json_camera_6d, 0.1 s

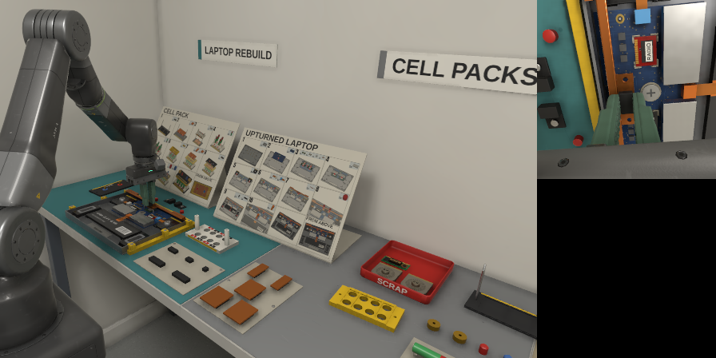R -377 68 1216, -3 93 36, -64 25 -72, 13. Base. Camera 553, 3 -93 -35
{"arm": {"position": [-0.377, 0.068, 1.216], "rotation": [0.766, 0.255, -0.590, -0.642, 0.254, -0.724], "gripper": 0.013}, "base": [0.000, 0.000, 0.000]}

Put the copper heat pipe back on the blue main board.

{"arm": {"position": [-0.377, 0.073, 1.218], "rotation": [0.766, 0.255, -0.590, -0.642, 0.255, -0.723], "gripper": 0.000}, "base": [0.000, 0.000, 0.000]}
